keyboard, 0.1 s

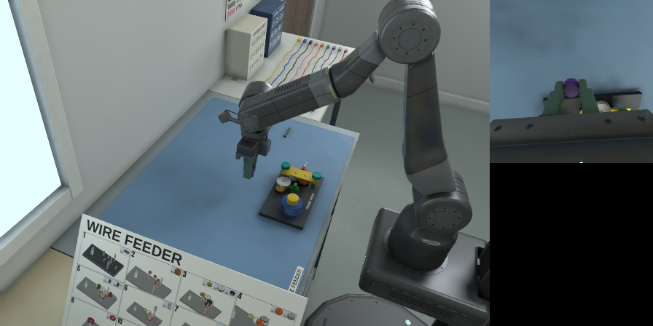R 65 749 862, -1 100 0, 39 0 92, 22. Base. Camera 1688, 4 64 77, 100 -7 0

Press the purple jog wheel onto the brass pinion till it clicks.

> d22 f1 s3 x11
